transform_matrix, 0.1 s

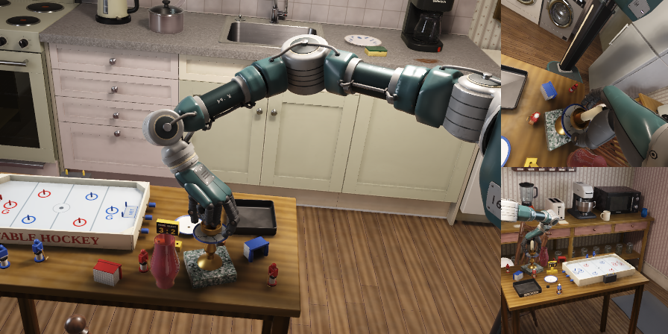R 481 -349 129, 0 -1 -100, -71 70 -1, 59, tips 15 10 125, 23 84 126, 6 84 126, -10 40 66, -22 39 59. Camera 743 473 770, -33 -80 -50, -94 34 7
matrix: -0.701 -0.713 0.001 0.481 -0.713 0.701 -0.014 -0.349 0.009 -0.011 -1.000 0.129; gripper: 0.059; thumb: 0.015 0.010 0.125; index: 0.023 0.084 0.126; middle: 0.006 0.084 0.126; ring: -0.010 0.040 0.066; little: -0.022 0.039 0.059

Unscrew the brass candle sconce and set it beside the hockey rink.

matrix: -0.959 -0.283 0.001 0.480 -0.283 0.959 -0.007 -0.349 0.001 -0.007 -1.000 0.129; ring: -0.010 0.040 0.065
